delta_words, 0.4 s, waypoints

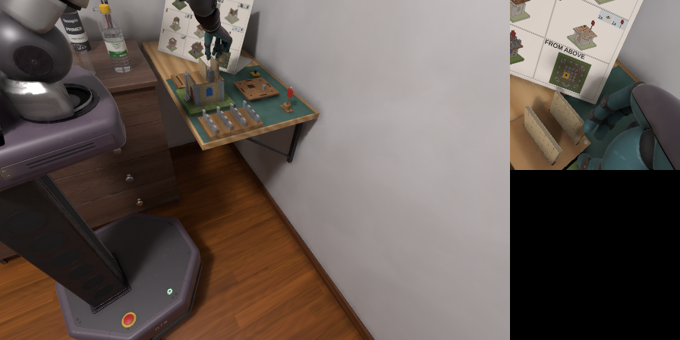R -124 379 927, -22 97 13, 55 1 83, 22, tips 15 28 124, 24 66 126, 6 65 125, -10 40 66, -21 39 59. Base. Camera 1293, 6 73 68, 100 -9 0

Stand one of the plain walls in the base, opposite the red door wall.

R left 1 down 15 away 61 tipaway 1 cw 25 tipright 1 open 1i500501500m500500500l500500500 B500500500
